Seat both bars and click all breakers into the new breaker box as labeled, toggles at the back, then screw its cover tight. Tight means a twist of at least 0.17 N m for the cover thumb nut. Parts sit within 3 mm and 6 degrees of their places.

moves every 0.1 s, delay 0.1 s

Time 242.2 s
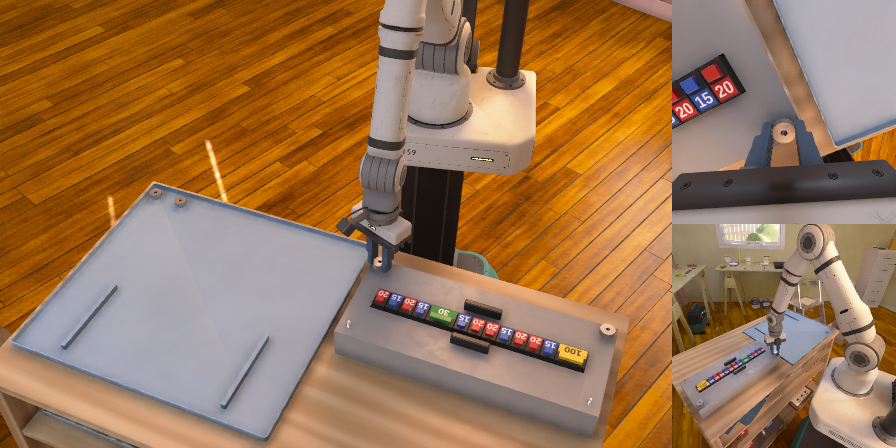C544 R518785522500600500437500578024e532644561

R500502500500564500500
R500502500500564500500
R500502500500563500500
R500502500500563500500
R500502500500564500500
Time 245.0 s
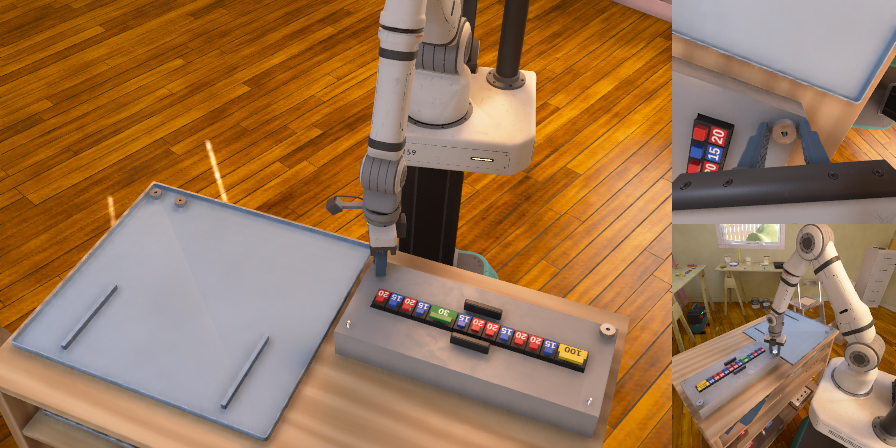C544 R519786522500600500485500599034e532645561

R500500500500437500500
R500500500500437500500
R500500500500438500500
R500499500500438500500
R500499500500437500500
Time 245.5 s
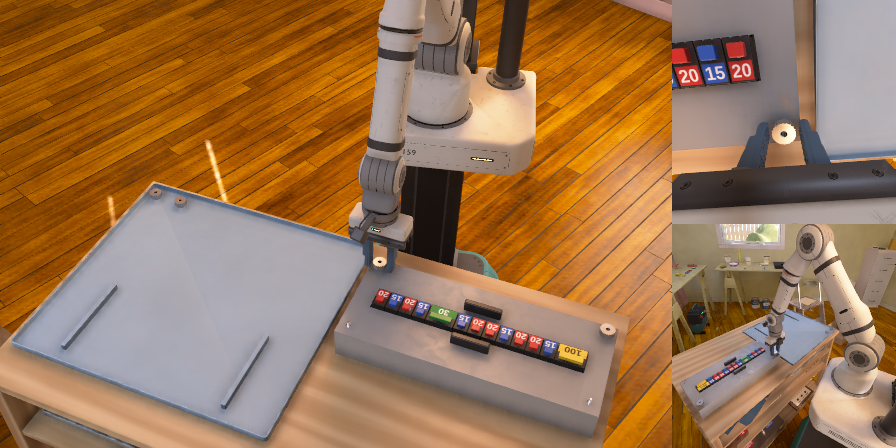C544 R519786522500600500402500519034e532645561

R500500500500437500500
R500500500500437500500
R500500500500437500500
R500500500500437500500
R500500501500441500466
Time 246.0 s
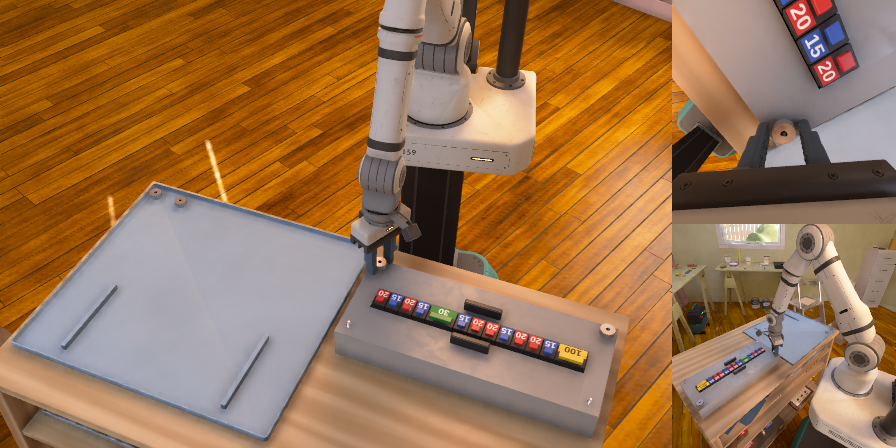C544 R519786522501600500432500427034e532645561

R500500500500460500500
R500499500500482500500
R500500500500497500500
R500500500499506500500
R500500500500528500500
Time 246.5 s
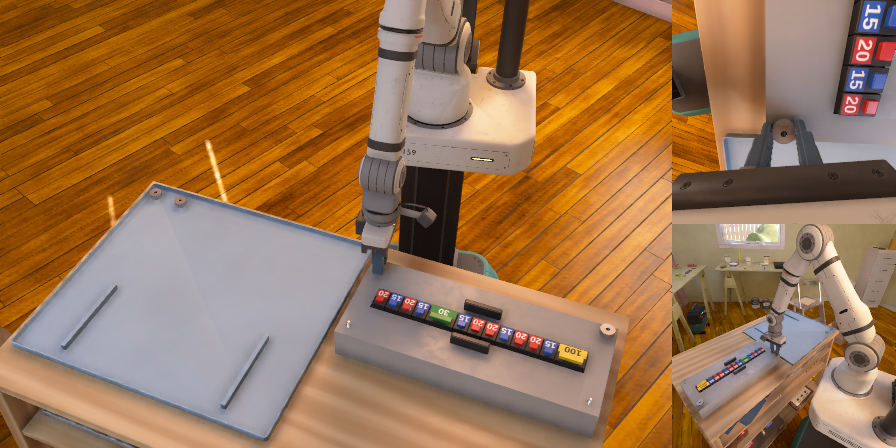C544 R519786522500600500472500404024e532645561

R500500500500549500500
R500499500500560500500
R500499500500562501500
R500499500500563501500
R500499500500563500500
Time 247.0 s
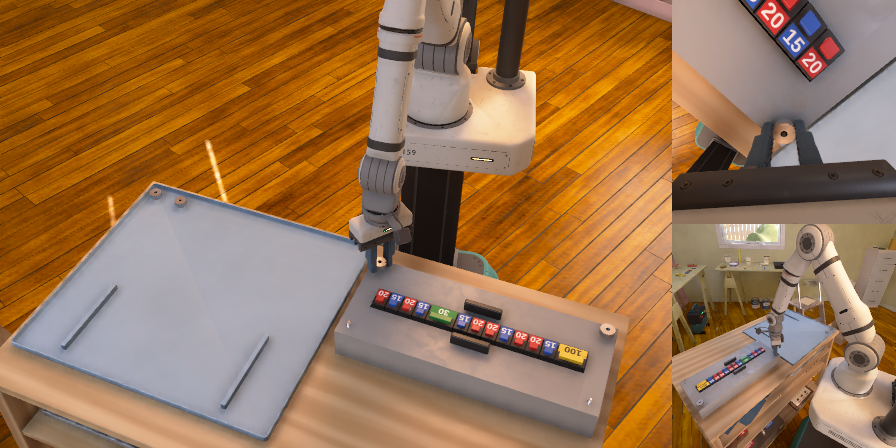C544 R519786522501600500407501463024e532645561

R500499500500563500500
R500499500500563500500
R500499500501563500500
R500499500501563500500
R500499500501563500500
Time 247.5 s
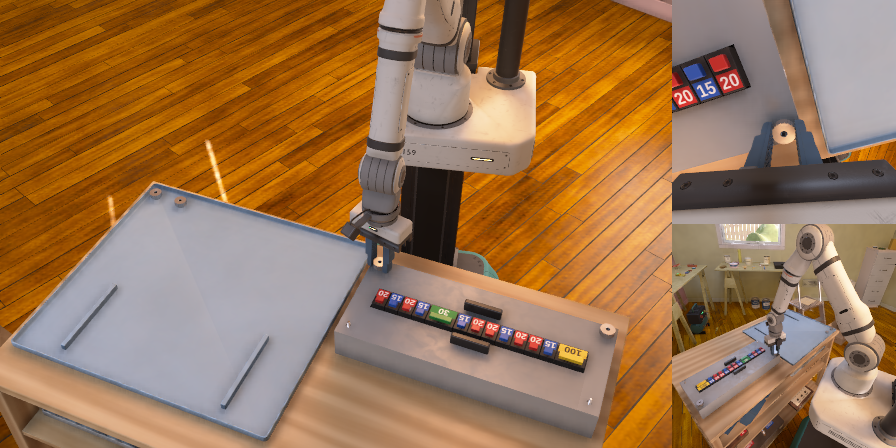C544 R518786522500600500427501568024e532645561

R500499500501563500500
R500499500501563500500
R500499500501563500500
R500499500501563500500
R500499500501563500500
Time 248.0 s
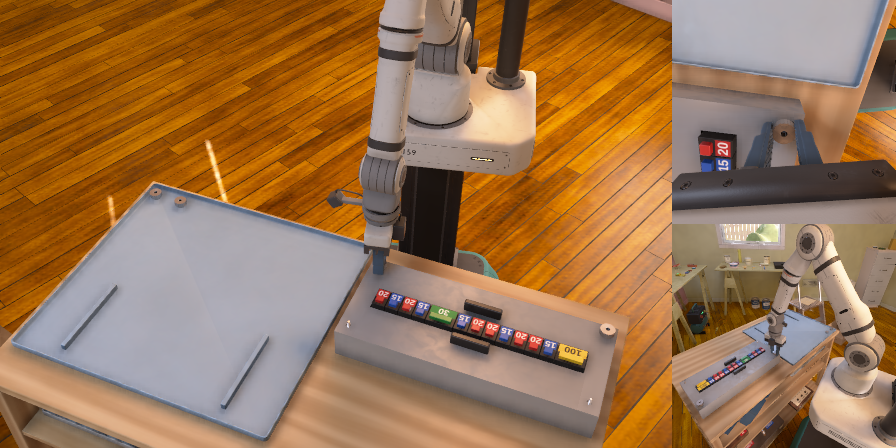C544 R518786522500600500529501596024e532645561

R500499500500563499500
R500499500500563499500
R500499500500563499500
R500499500500559499510
R500499500500540499500
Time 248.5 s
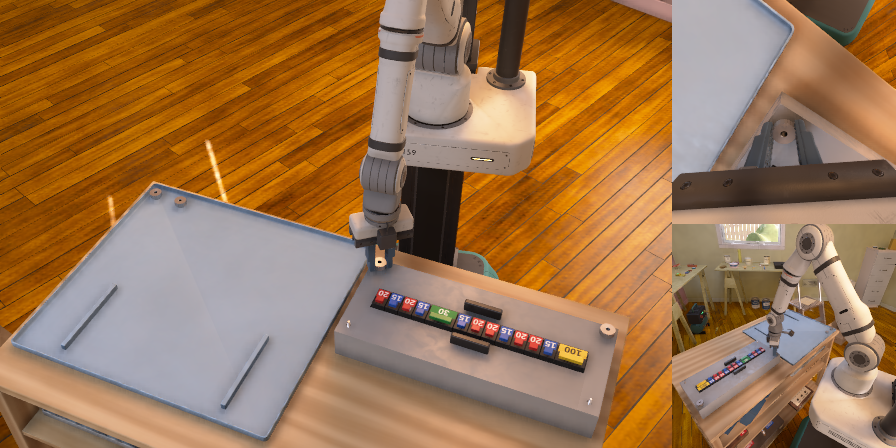C544 R518786522500600500599500515024e532645561

R500499500500519499500
hold
hold
hold
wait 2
R500500500500475500500
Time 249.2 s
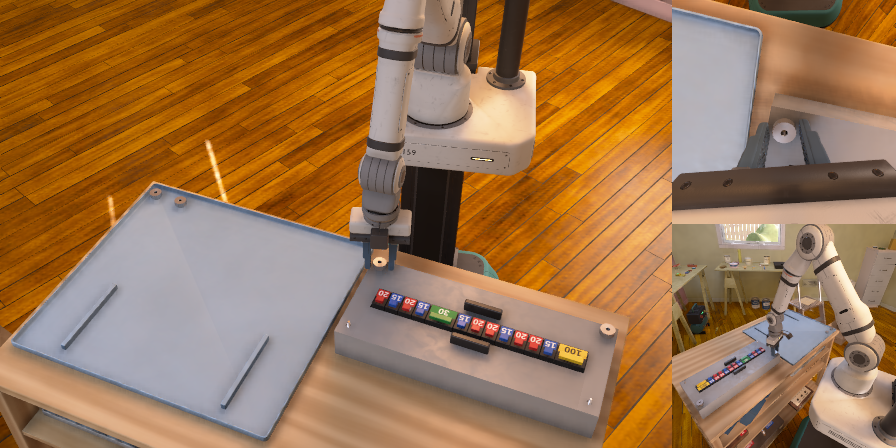C544 R518786522500600500599500489034e532645561

R500500500500450500500
R500500500500438500500
R500500500500438500500
R500499500500438500500
R500499500500437500500
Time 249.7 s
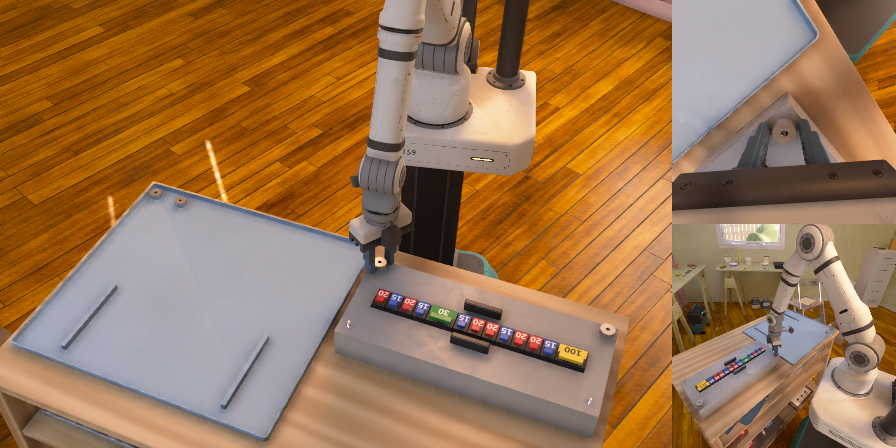C544 R518786522500600500578500562034e532645560

R501500501500437500500
R501500501500437500500
R500500500500437500500
R499500500500437500500
R500500500500438500500
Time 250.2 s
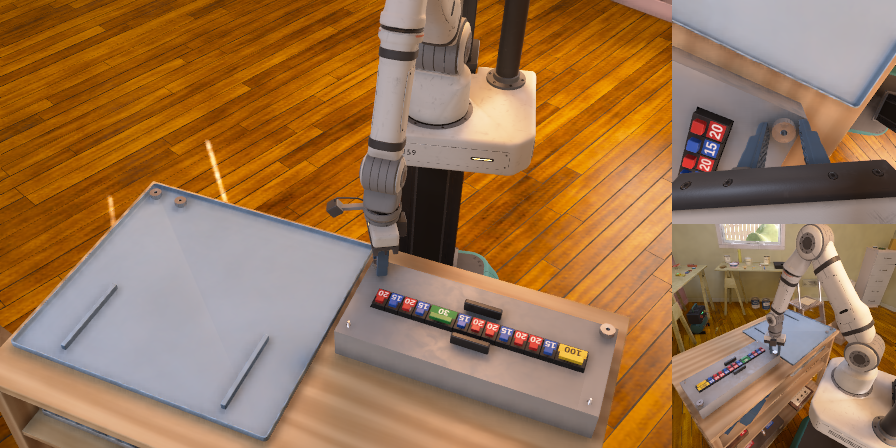C544 R519786522500600500467500594034e532645561

R500500500500438500500
R500499500500437500500
R500500500500437500500
R500500500500438500500
R500500501500438500500
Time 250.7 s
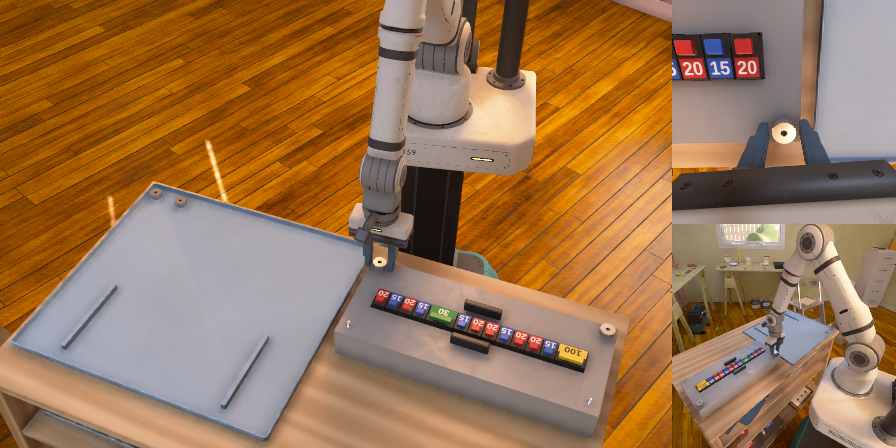C544 R519786522500600500403500523034e532644561

R500499501500437500500
R500499500500437500500
R500500500500437500500
R500500500500437500500
R500500500500437500500
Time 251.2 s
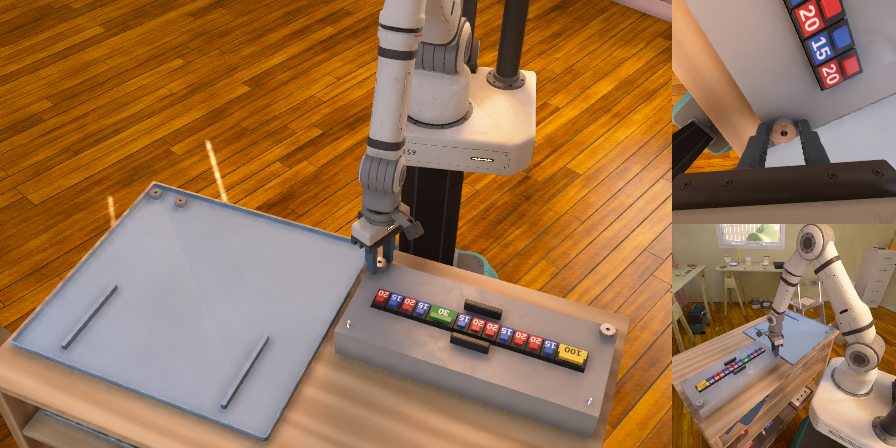C544 R519786522500600500437500423034e532644561

R500500500500441500466
R500500500500460500500
R500500500500482500500
R500499500500497500500
R500500500500507500500
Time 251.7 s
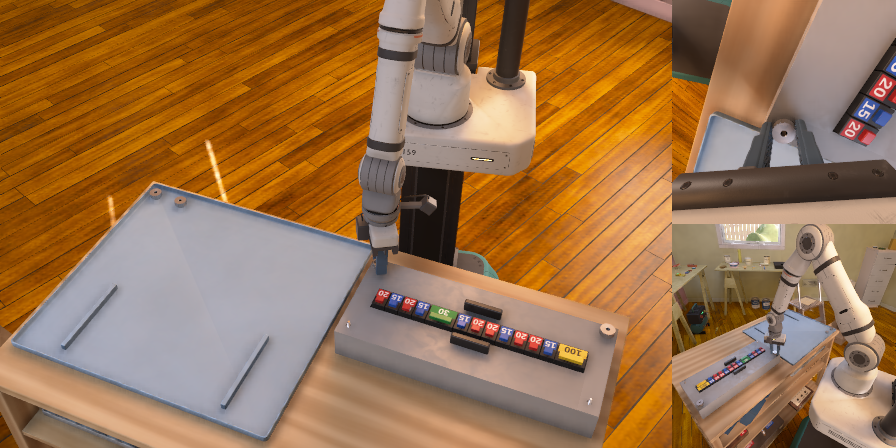C544 R519786522501600500513500401025e532645561

R500500500500528501500
R500500500500549501500
R500500500500560500500
R500499500500562500500
R500499500500563500500
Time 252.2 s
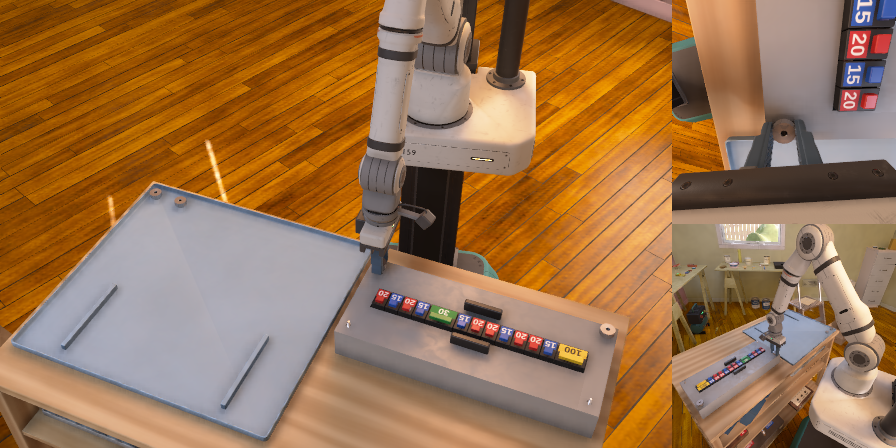C544 R519786522500600500456500410024e532645561

R500499500500563500500
R500499500500563500500
R500499500500563500500
R500499500500563500500
R500499500500563500500
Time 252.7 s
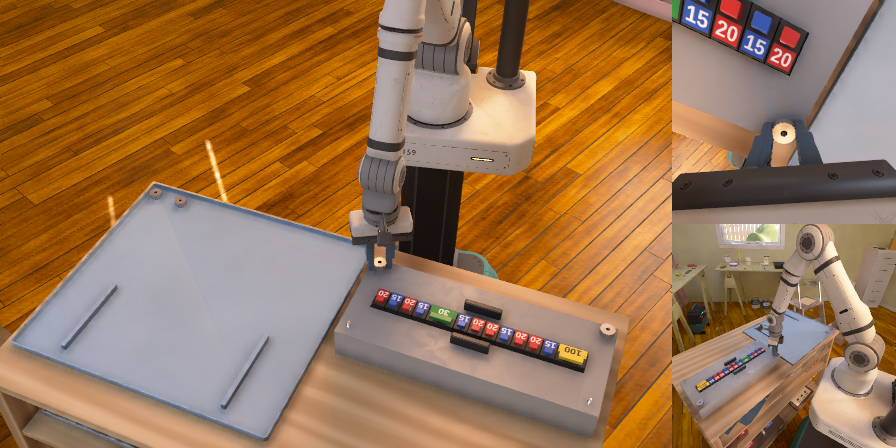C544 R519786522500600500400500501024e532645561

R500499500500563500500
R500499500501563500500
R500499500501563500500
R500499500500563500500
R500499500500563500500
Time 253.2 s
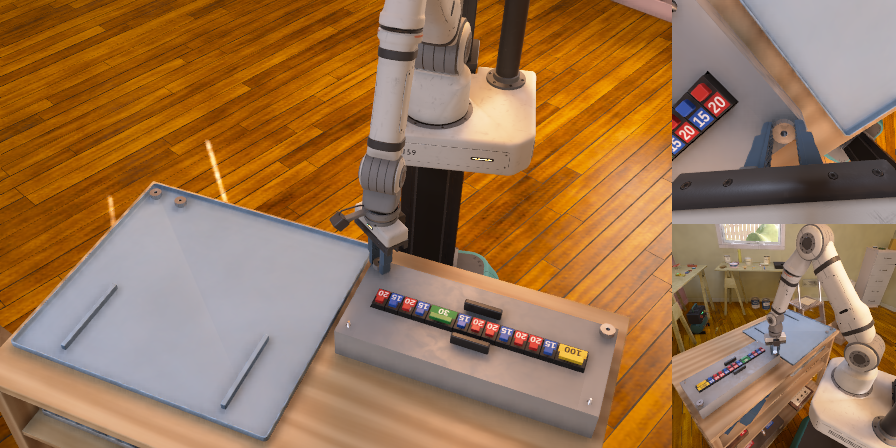C544 R518786522500600500457500590024e532645561

R500499500500563500500
R500499500500563500500
R500499500500562499500
R500499500500562499500
R500499500500559500510
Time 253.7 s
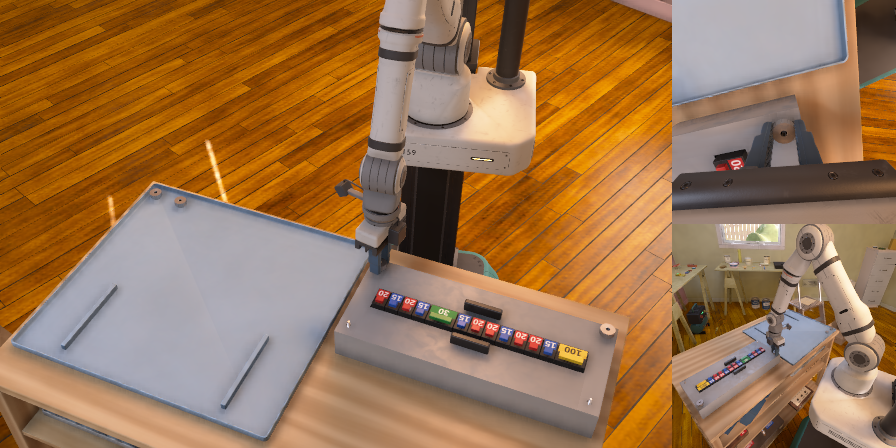C544 R518786522500600500563500578024e532645561

R500499500500541499500
R500499500500519499500
R500499500500505500500
hold
R501500500500500500500
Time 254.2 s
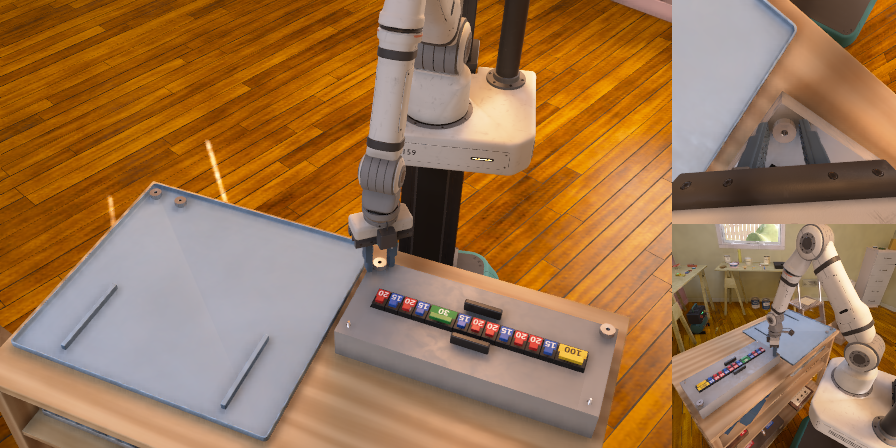C544 R518786522500600500596500529034e532645561

hold
R500500501
hold
hold
hold
R500500500500475500500
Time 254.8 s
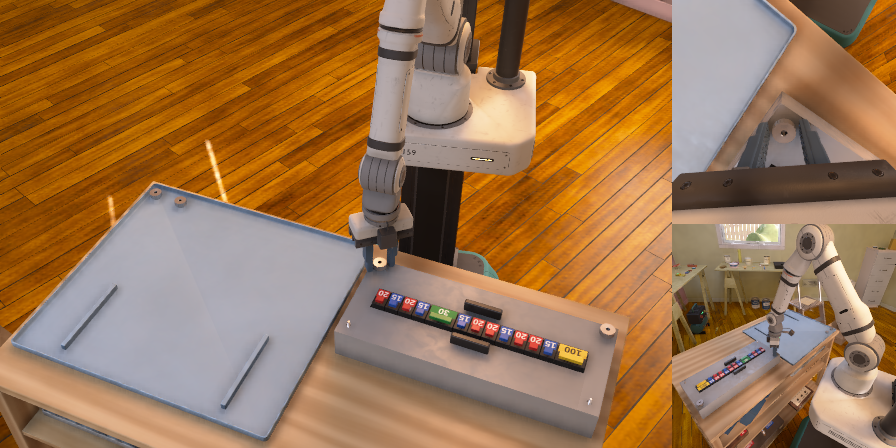C544 R518786522500600500596500529034e532645561

R500500500500450500500
R500500500500438500500
R500500500500438500500
R500500500500437500500
R500499500500437500500
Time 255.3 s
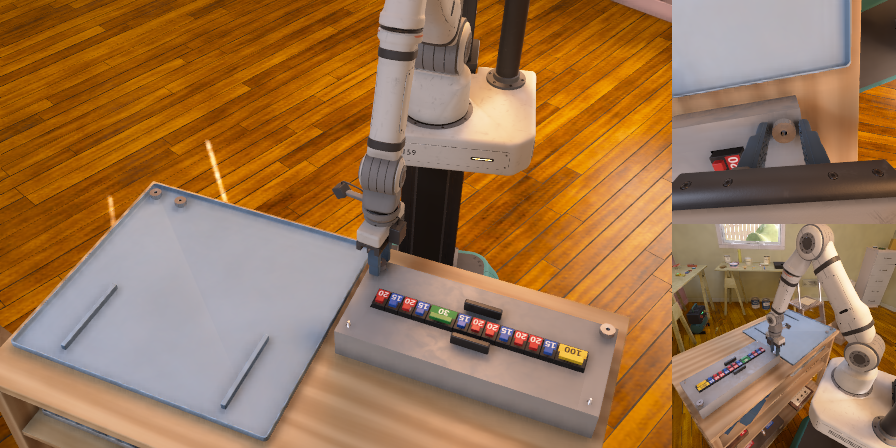C544 R518786522500600500538500593034e532645561

R500499500500437500500
R500500500500437500500
R500500500500437500500
R500500500500437500500
R500500500500438500500
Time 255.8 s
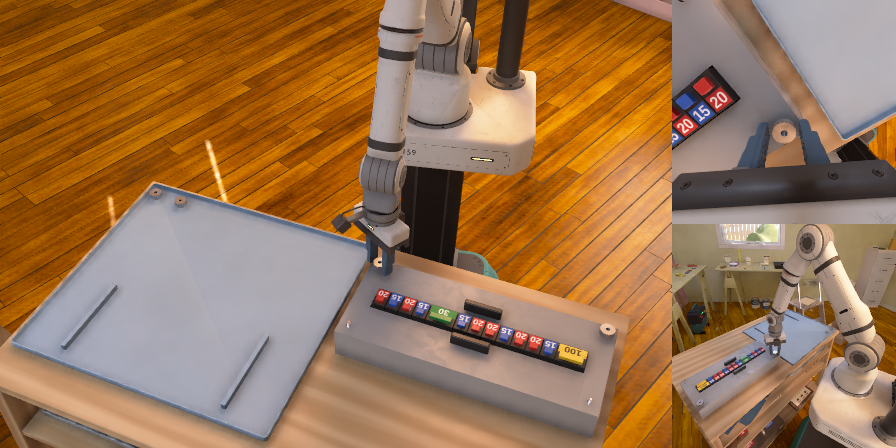C544 R518786522500600500432500574034e532645561

R500500501500438500500
R500500500500437500500
R500499500500437500500
R500500500500437500500
R500500500500437500500
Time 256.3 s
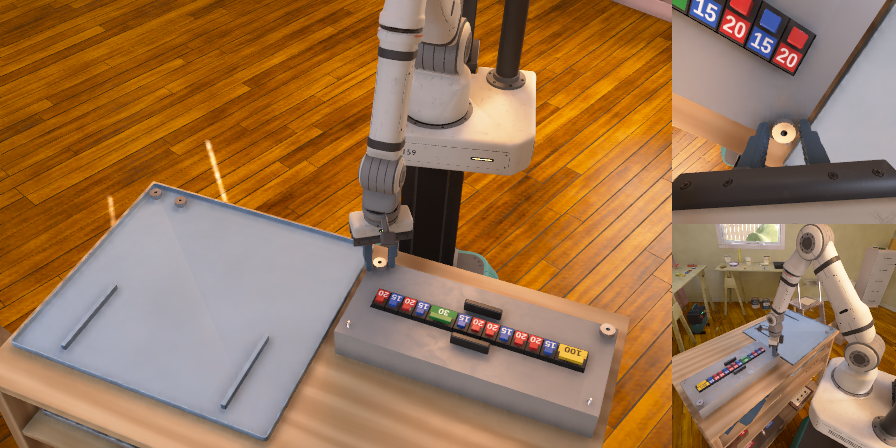C544 R519786522500600500404500472034e532645561

R500500500500437500500
R500499500500437500500
R500499500500437500500
R500500500500441500466
R500500500500460500500
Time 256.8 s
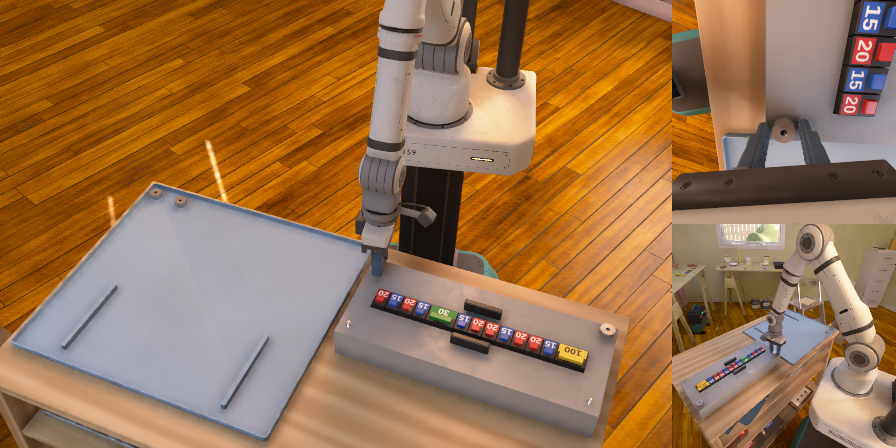C544 R518786522500600500484500401034e532645561

R500500500500482500500
R500500500499497500500
R500500500499507500500
R500500500500527500500
R500500500500548500500
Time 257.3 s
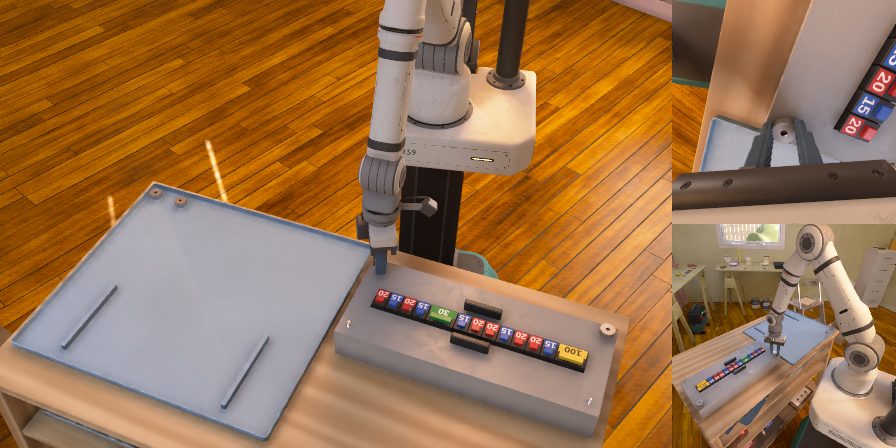C544 R519786522500600500502500400024e532645561

R500500500500559500500
R500499500500561500500
R500499500500562501500
R500499500500562501500
R500499500500562500500
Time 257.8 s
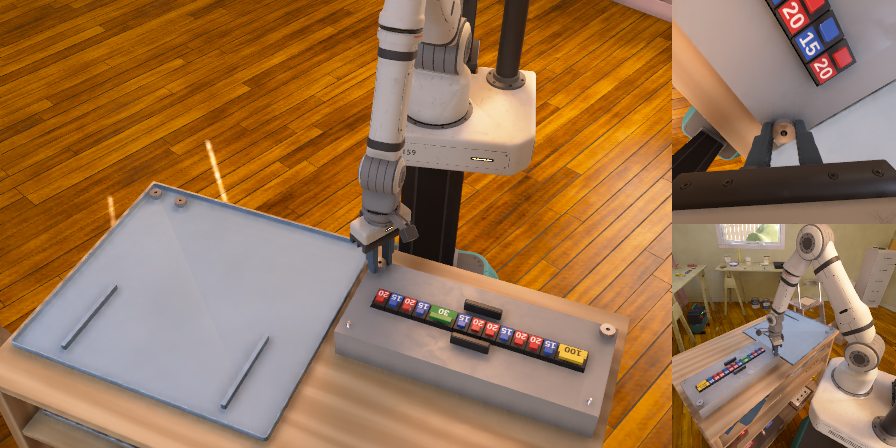C544 R519786522501600500414500449024e532645561

R500499500500561500500
R500499500500561500500
R500499500501562500500
R500499500501562500500
R500499500501562500500
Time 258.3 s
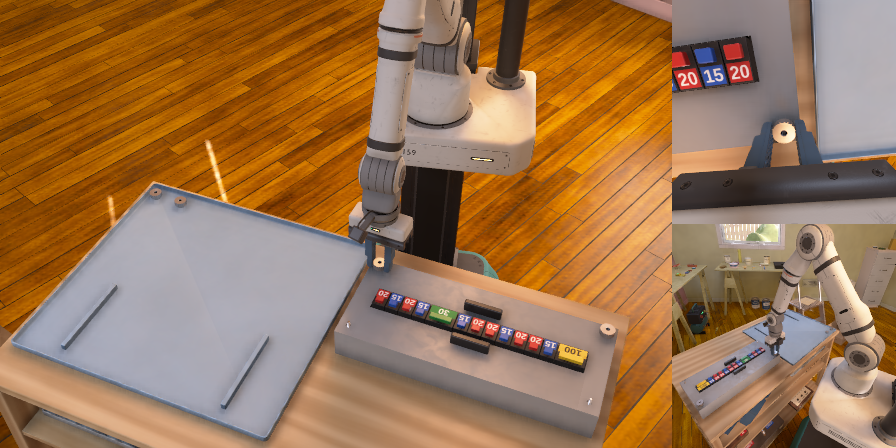C544 R518786522500600500415501553024e532645561

R500499500501561500500
R500499500501561500500
R500499500500562500500
R500499500500562500500
R500499500500562499500
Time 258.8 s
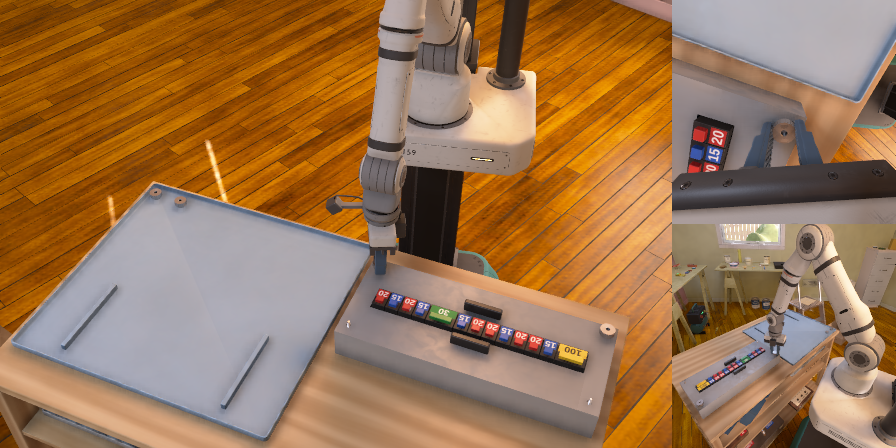C544 R518786522500600500509500600024e532645561

R500499500500560499500
R500499500500549499500
R500499500500536499500
R500499500500524500500
R500499500500517500500
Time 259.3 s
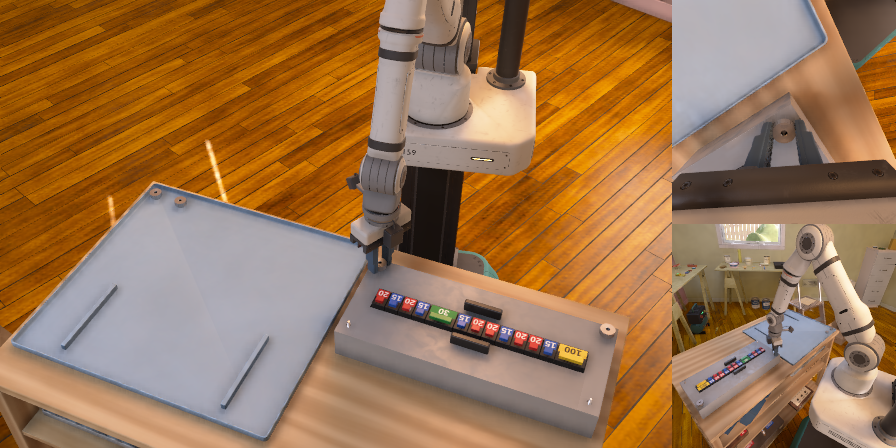C544 R518786522500600500581500558024e532645561

R500499500500510499500
R500499500500506499500
hold
hold
R500499500500508500500
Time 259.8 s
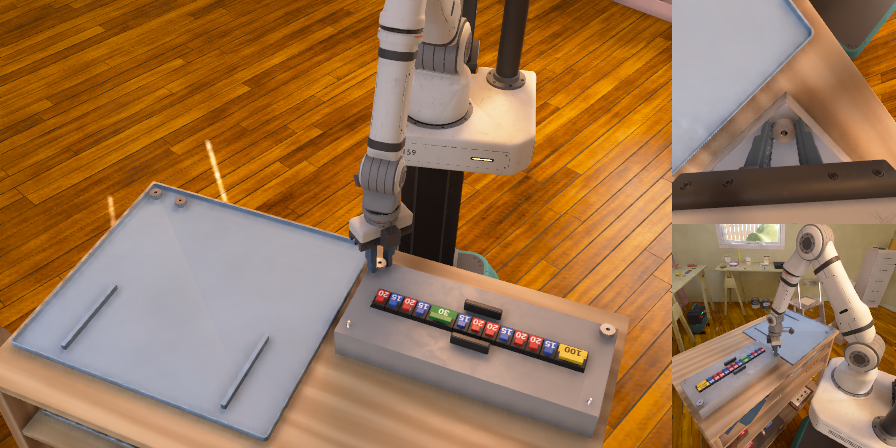C544 R518786522500600500588500547024e532645561

R500499500500515500500
R500499500500516500500
R500499500500512500500
hold
R500499500500503500500
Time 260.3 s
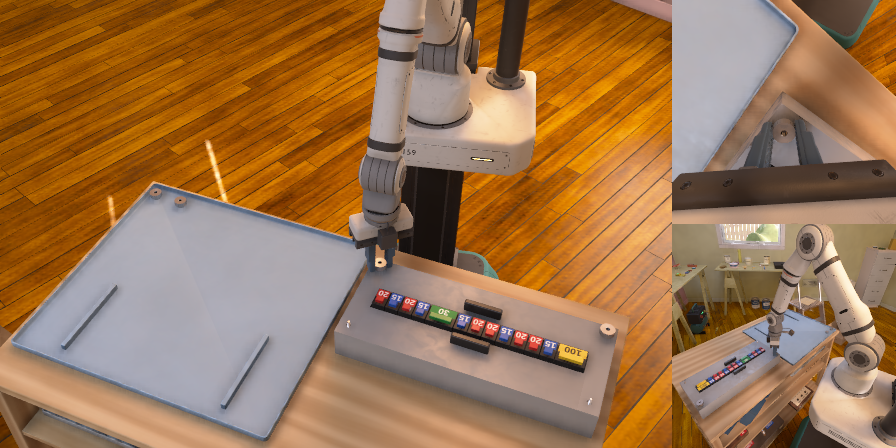C544 R518786522500600500595500530024e532645561

hold
hold
R500499500500501500514
hold
hold
hold
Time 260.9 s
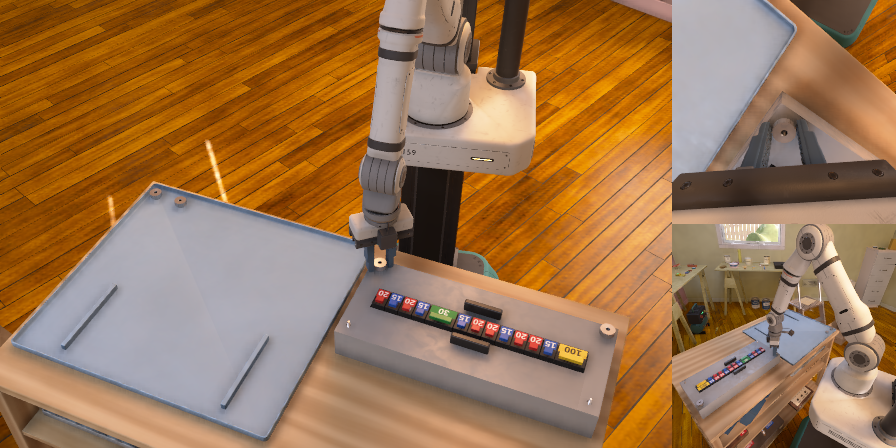C544 R518786522500600500596500529033e532645561

R499496501
R498488502
R490482507500496500500
R478479514500490500500
R466484521500480500500
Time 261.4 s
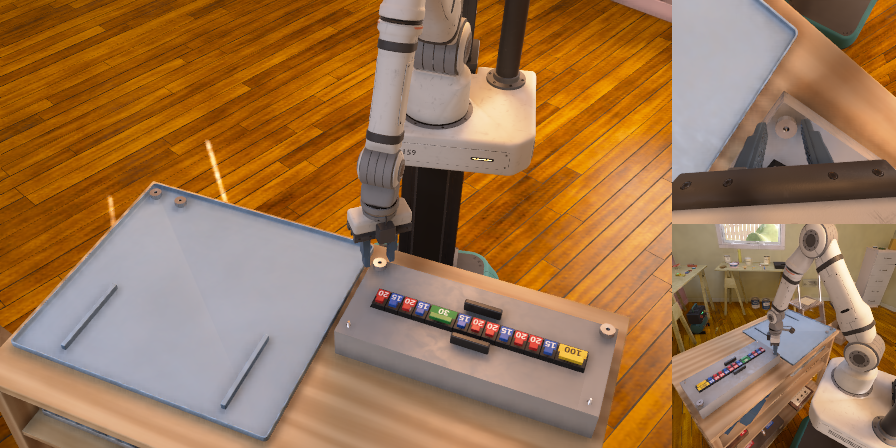C544 R517782523500600500595500530038e532642564

R456492527500470500500
R451500530500462500500
R450504530500459500500
R451507531500458500500
R450507531500457501500
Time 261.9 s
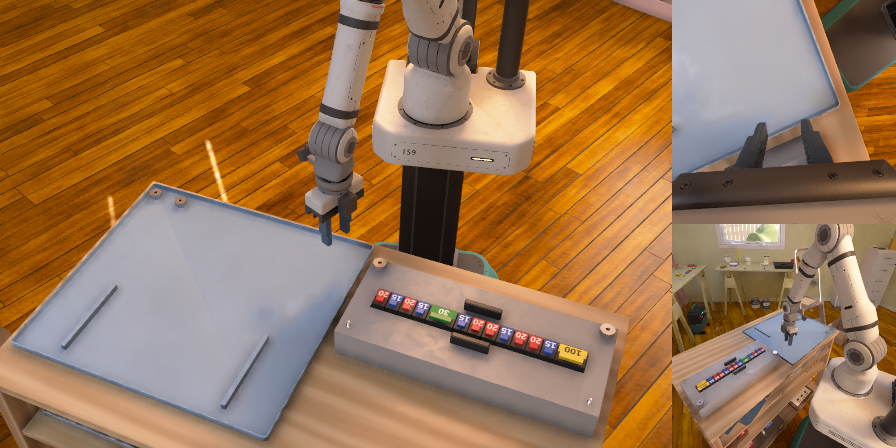C544 R495778536501600499566500575038e521640574

R450507531500457501500
R450507531501457501500
R450507531501457501500
R450507530500457501500
R450507530500458500500
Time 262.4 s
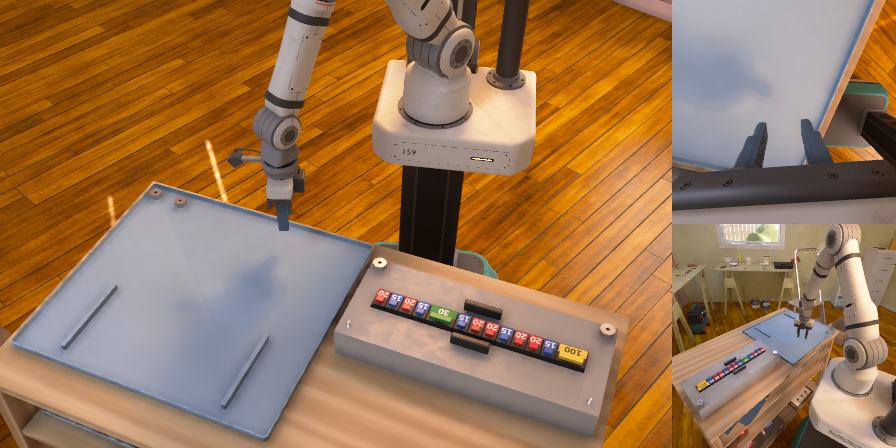C544 R467782553500600500489500599038e502645583

R450507531500458500500
R450507531500457501500
R450507531500457501500
R451507530501457501500
R450507530501458501500
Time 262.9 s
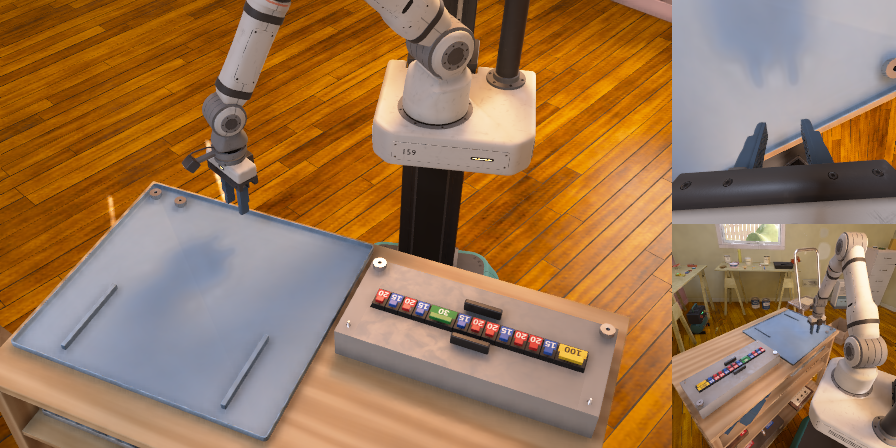C544 R443786568501600499429501570038e490651590

R451507530500462501500
R452507530500469500500
R457507527500479500500
R464508522500489501500
R475508515500496501500
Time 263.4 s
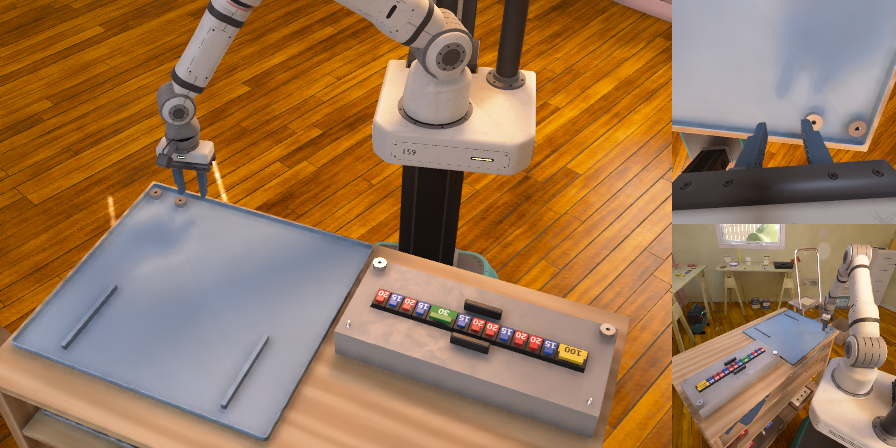C544 R418789583501600499402501518038e476661599

R486509509
R494508504
hold
hold
hold
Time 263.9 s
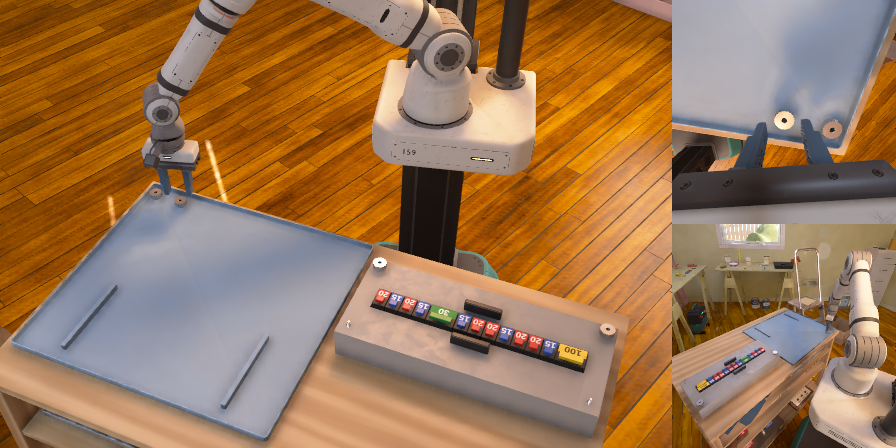C544 R411793587501600499401501514038e472667601

R500506499
R499513499
R499517500
R500516500
R501511500
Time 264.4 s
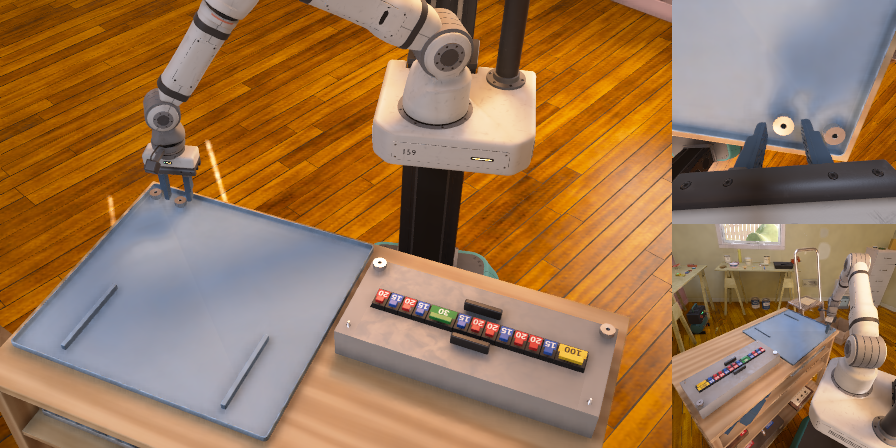C544 R411798587500600499401500514038e469670601

R501507500500499500462
R500503500
hold
hold
hold
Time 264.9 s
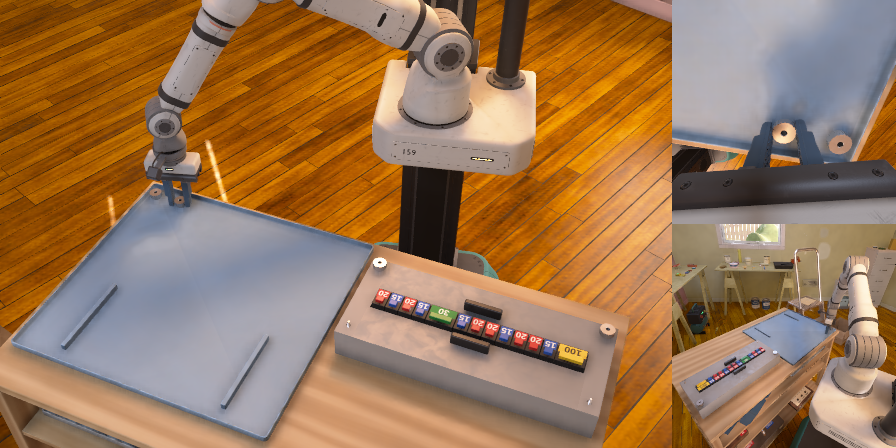C544 R411801587500600499401500514025e469672601

hold
R501499500
R502493498
R506487493500498500500
R517483481500491500500
R529484469500482500500
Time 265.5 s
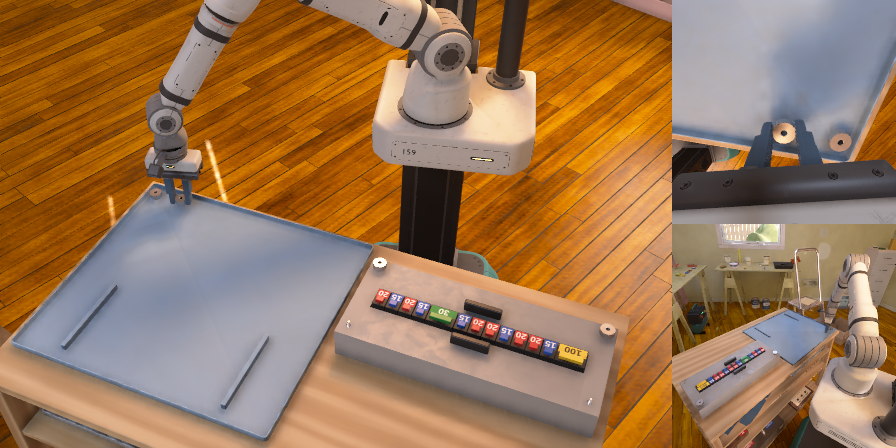C544 R413797585500600499401500511024e470670600

R537486459500472500500
R540489455500464500500
R541491453500460500500
R542491453500459500500
R541491454500459500500
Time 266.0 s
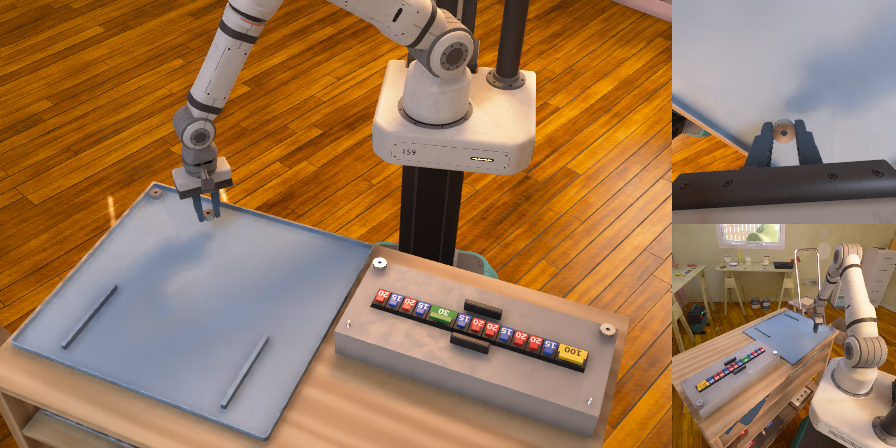C544 R432791563500600500411500455024e481660588

R541491454500459499500
R541491454500459499500
R542491454499459499500
R542491454499459500500
R542491454500459500500
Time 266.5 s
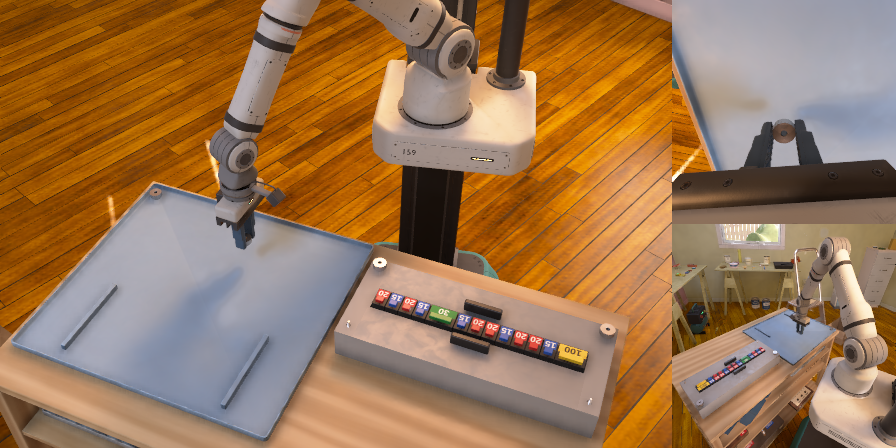C544 R456787537500600500472500404024e498653573

R541491454500459500500
R541492454500459499500
R541492454499460499500
R541491454499460499500
R541491453500460500500
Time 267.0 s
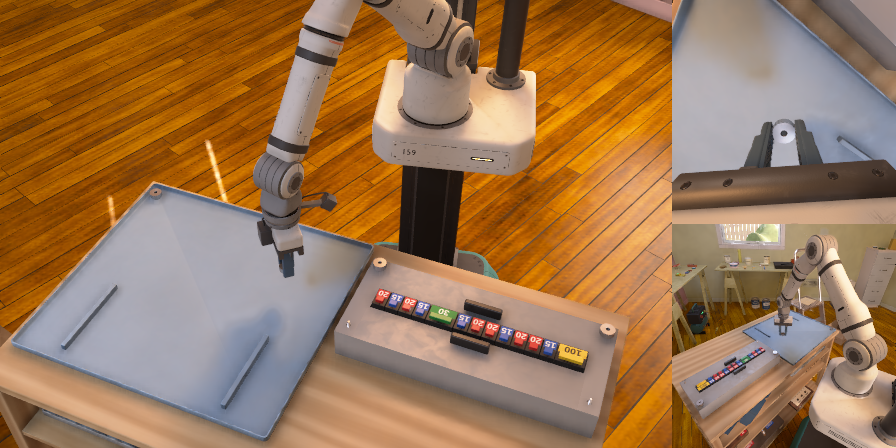C544 R476783516500600500536500407024e509652564

R541491454500461500500
R541492455500467499500
R539492457499475499500
R533495463499486500500
R526498471499494500500
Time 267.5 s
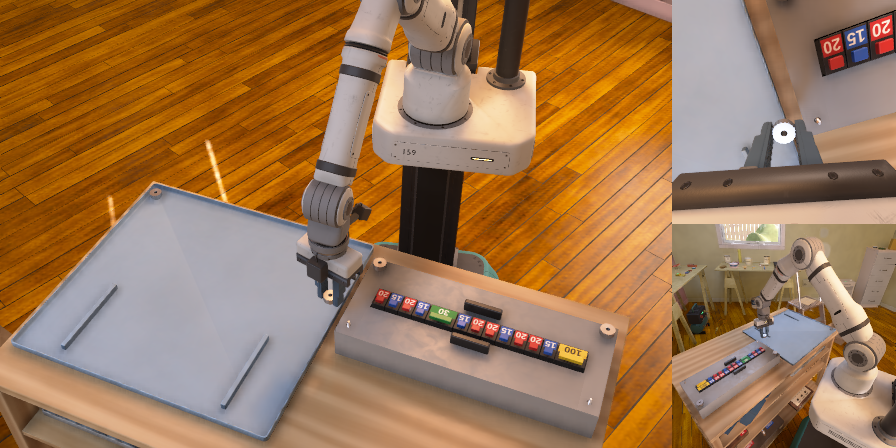C544 R497778493500600500582500442024e522654553

R516503482500498499500
R508506491
R503505497
R501502500
hold
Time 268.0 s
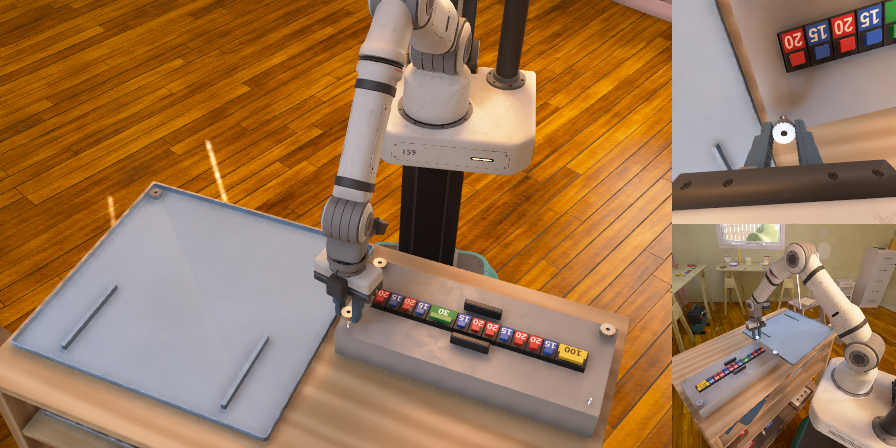C544 R503780486501600500583499445024e526658549

hold
hold
R500503500
R500505500
R500507500
R500507501
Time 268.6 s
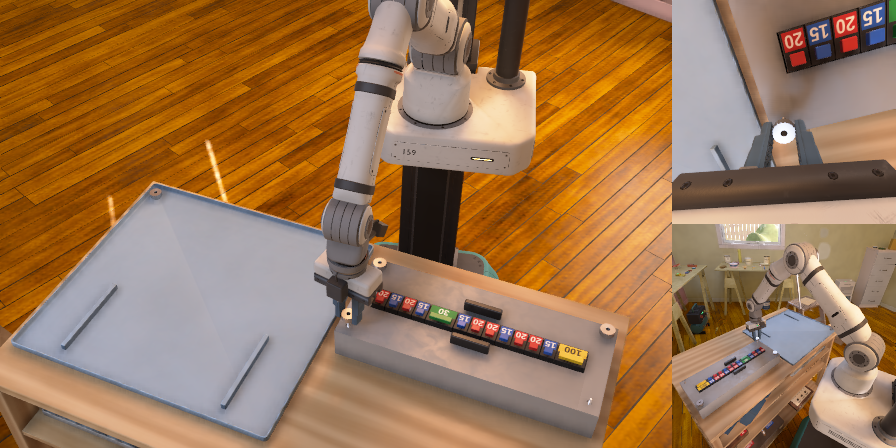C544 R503782486501600500583499445024e526658548

R500507501
R500507500
R500506500
R500505500500504501500
R500502499499524501500
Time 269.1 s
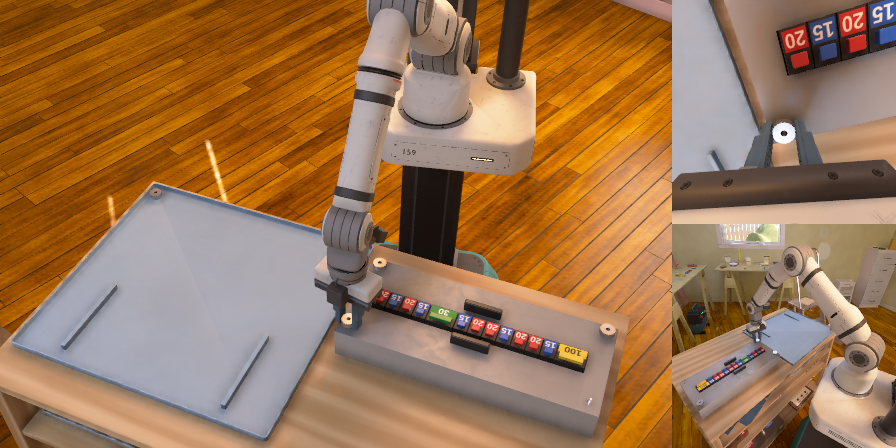C544 R503785486500600501582500443024e525660546

R500502499499547501500
R500502499500560501500
R500502499500564501500
R500502499500564501500
R500502499500564501500
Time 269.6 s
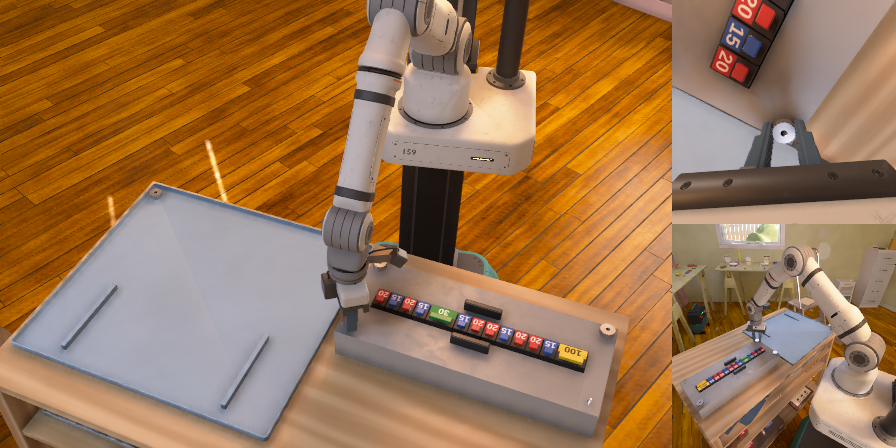C544 R503785486501600500499500400024e525660546

R500502499500563501500
R500502500500563501500
R500502500500564501500
R499502500500564500500
R499502500500563500500
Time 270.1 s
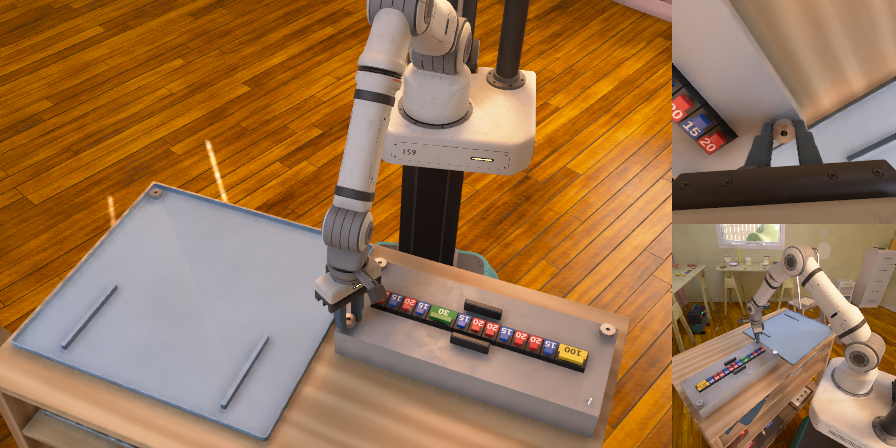C544 R503785486501600500415500448024e525660546

R499502500501563500500
R500502500501564500500
R500502500501564500500
R500502500501563500500
R500502500501563500500
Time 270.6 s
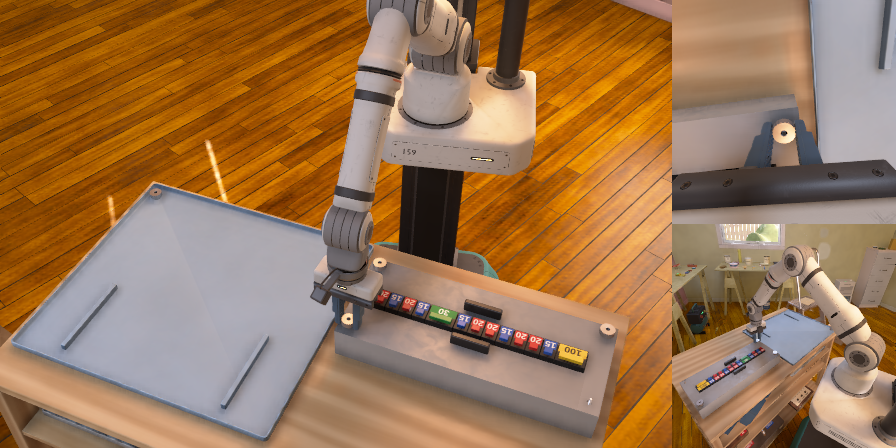C544 R503785486500600500416500554024e525660546

R500502500500564500500
R500502500500564500500
R500502500500564500500
R500502500500563500500
R500502500500563499500
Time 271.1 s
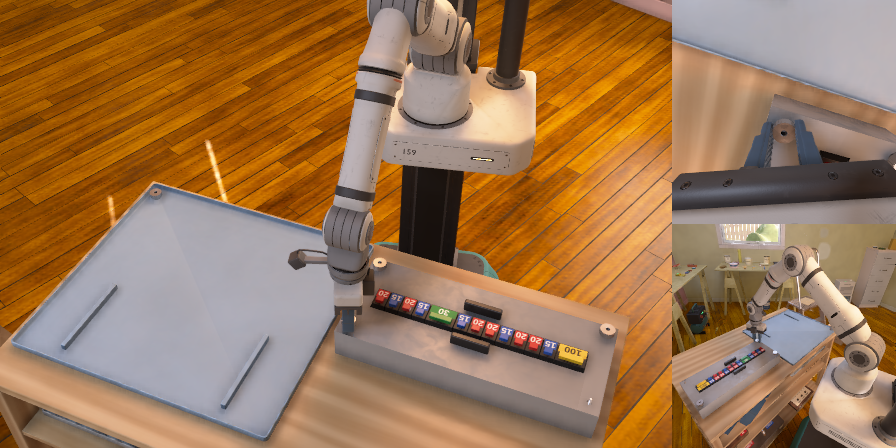C544 R503785486500600500523500597024e526660546

R500502500500564499500
R500502500500564500500
R500502500500563500500
R500502500500563499500
R500502500500560500500
